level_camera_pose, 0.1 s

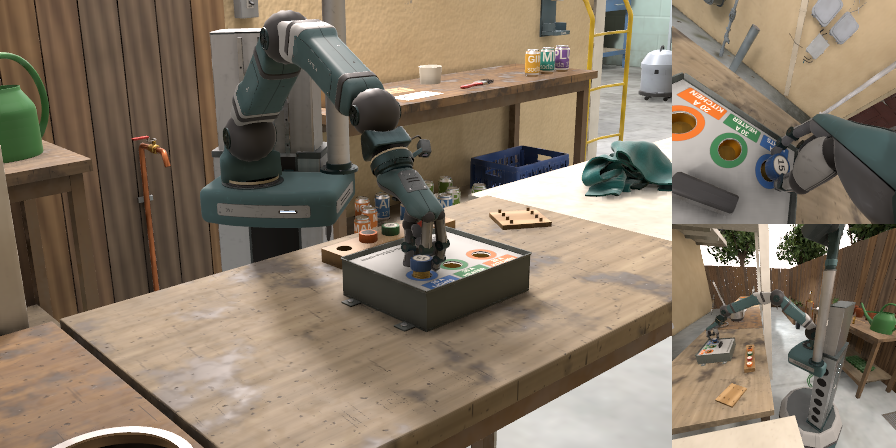R 114 428 1154, -1 100 -1, 44 0 -90, 9, tips 2 30 125, 28 63 126, 6 45 69. Base. Camera 511, -1 30 95, 100 3 0
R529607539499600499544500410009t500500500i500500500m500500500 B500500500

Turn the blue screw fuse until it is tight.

R528607539499600499544500410000t513506498i492492497
